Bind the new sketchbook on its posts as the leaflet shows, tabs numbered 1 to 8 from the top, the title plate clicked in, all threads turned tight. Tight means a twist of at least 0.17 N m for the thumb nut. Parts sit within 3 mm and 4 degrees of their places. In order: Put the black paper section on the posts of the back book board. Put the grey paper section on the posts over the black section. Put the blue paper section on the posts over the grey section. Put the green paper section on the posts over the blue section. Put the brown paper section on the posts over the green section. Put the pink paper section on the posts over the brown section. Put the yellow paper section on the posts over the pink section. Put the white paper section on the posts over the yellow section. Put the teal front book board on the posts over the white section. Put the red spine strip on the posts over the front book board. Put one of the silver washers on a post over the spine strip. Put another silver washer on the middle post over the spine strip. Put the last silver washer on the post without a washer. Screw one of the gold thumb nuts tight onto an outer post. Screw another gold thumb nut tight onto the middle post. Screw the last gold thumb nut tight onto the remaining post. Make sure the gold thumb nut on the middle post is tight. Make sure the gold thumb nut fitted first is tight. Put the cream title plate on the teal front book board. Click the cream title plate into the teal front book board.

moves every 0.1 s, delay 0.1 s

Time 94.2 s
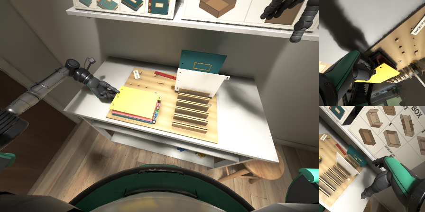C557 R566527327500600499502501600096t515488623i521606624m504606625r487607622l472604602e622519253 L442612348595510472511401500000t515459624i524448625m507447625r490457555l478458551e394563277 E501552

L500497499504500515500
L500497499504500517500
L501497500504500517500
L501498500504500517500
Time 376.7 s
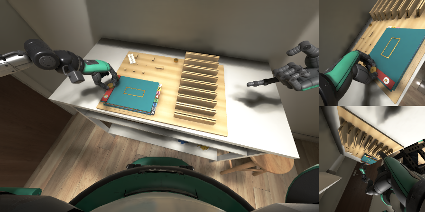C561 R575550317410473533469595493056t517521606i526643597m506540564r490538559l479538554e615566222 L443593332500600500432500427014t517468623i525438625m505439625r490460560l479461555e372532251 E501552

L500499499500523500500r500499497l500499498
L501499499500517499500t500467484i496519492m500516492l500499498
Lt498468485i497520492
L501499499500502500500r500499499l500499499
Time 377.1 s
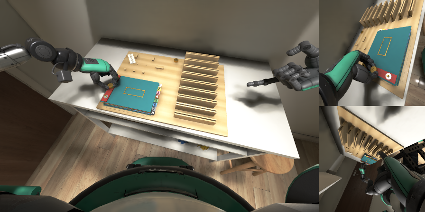C561 R575550317410473533469595493056t517521606i526643597m506540564r490538559l479538554e615566222 L443593332501600500418501443013t520467623i523437625m504441624r490459557l479459552e372533253 E501552

Lt496468485l500499499
hold
Lr499499499
hold
Lt495468484r500499499
hold
Lt494468484
hold
Lt493468485
L501499499500502500500
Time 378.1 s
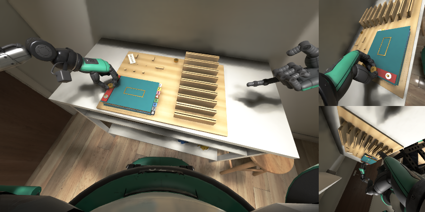C561 R575550317410473533469595493056t517521606i526643597m506540564r490538559l479538554e615566222 L443593332501600500418501443013t519467623i524438625m504440624r490457556l478458551e372533253 E501552

L501499499500510500500
L501499500500518500500
L501499500500523500500t492468485
L501499499500523500500
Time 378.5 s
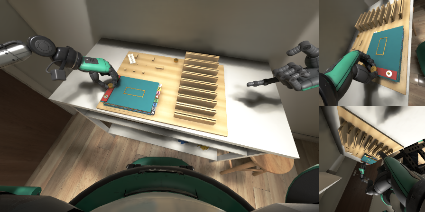C561 R575550317410473533469595493056t517521606i526643597m506540564r490538559l479538554e615566222 L442593332501600500408501461013t519467623i524437625m504442624r490457556l478458551e374534256 E501552

L501498499500515500500
Lt489468484i497521491m502513493
hold
L502499498500502501500
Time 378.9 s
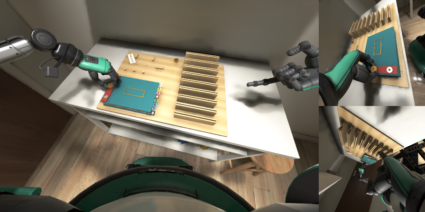C561 R575550317410473533469595493056t517521606i526643597m506540564r490538559l479538554e615566222 L442593332501600500404501473013t520467623i525437625m506441625r490457556l478458551e374535258 E501552

hold
Lt489468484i496520492m500512493
Lt495475490i497515495m500509495
Lt496491498i498505499m500503499
Lt500501500i499499500m500499500
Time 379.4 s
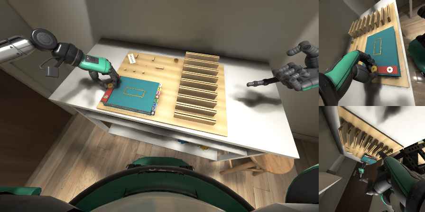C561 R575550317410473533469595493056t517521606i526643597m506540564r490538559l479538554e615566222 L442593332500600500404500473014t521468624i526437625m506442625r490457556l478458551e375535258 E501552

Lt499501500i500499500
Lt499501500i500498500m501497500
L501499497t499502500i500498500m501496500
Lt498504500i500495500m501491501r500501501l500501501
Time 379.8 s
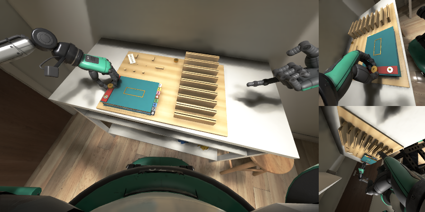C561 R575550317410473533469595493056t517521606i526643597m506540564r490538559l479538554e615566222 L443593332500600500403500474020t521471624i525434625m506439625r490457556l478458551e375535259 E501552

Lt495505500i499496500m500491500r500503503
L499500500500500500500t495503500i499499500m500494500r500502506l501502505
Lm500499500l501501504
Lr500500503
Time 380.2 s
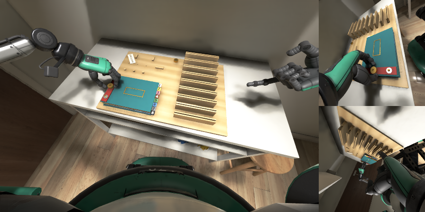C561 R575550317410473533469595493056t517521606i526643597m506540564r490538559l479538554e615566222 L443593332500600500403500475029t516475624i524432625m506431625r490460561l479460555e374535259 E501552

Lr500500502l501501503
Lr500500502
Lr500500502l500501502
Lr500500502l500500502
Lr500500502
Li499500500
hold
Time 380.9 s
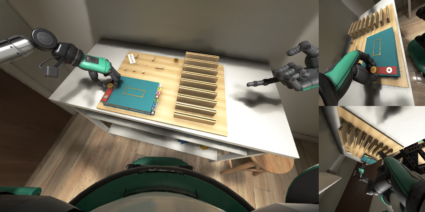C561 R575550317410473533469595493056t517521606i526643597m506540564r490538559l479538554e615566222 L443593332500600500403500474028t516475624i523432625m506432625r490460566l479461559e374535259 E501552

hold
Lt499503500i500496500m500496500
hold
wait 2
L500496500
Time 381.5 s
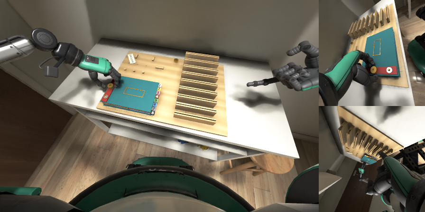C561 R575550317410473533469595493056t517521606i526643597m506540564r490538559l479538554e615566222 L443593332500600500403500474035t515478624i524428625m506428625r490460566l479461559e374535259 E501552

L500491500
L505487503500498500500
L515486510500496500500
L526490518500492500500
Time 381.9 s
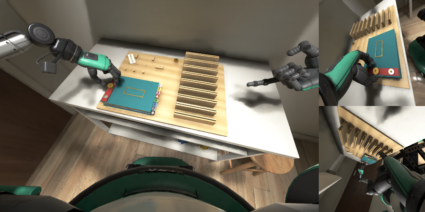C561 R575550317410473533469595494056t517521606i526643597m506540564r490538559l479538554e615566222 L445588334501600500404501472035t515478624i524428625m506428625r490460566l479461559e375535261 E501552

L535498525500489500500
L541504528500487500500
L543505529501487500500e524503535
L543505530501487500500
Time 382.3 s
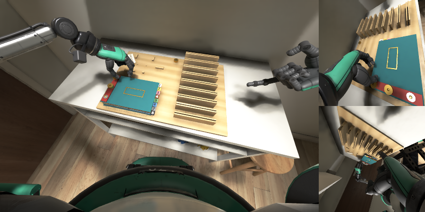C561 R575550317410473533469595493056t517521606i526643597m506540564r490538559l479538554e615566222 L461589345501600499410500456035t515478624i524428625m506428625r490460566l479461559e383537274 E501552

L543504530501487500500
L543504529501486500500
L543502530501486500500
L543503530501487500500
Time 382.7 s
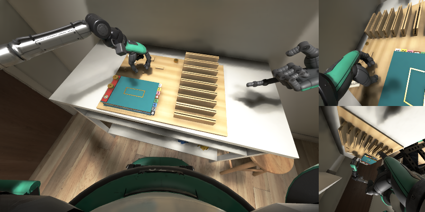C561 R575551317410473533469595493056t517521606i526643597m506540564r490538559l479538554e615566222 L479590358501600499421500439035t515478624i524428625m506428625r490460566l479461559e397539288 E501552

L543504530501487501500e542499528
L543504530501487501500e545498525
L543505530501487500500e548499522
L542506530501486500500
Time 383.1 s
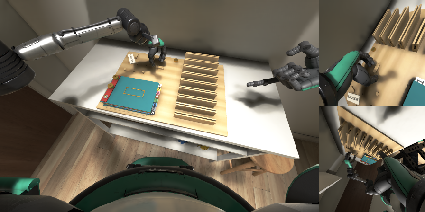C561 R575550317410473533469595493056t517521606i526643597m506540564r490538559l479538554e615566222 L497592371500600499433499426035t515478624i524428625m506428625r490460566l479461559e416539299 E501552

L542509530501486500500
L541509528501487500500
L537509526501488500500
L528509520502490500500
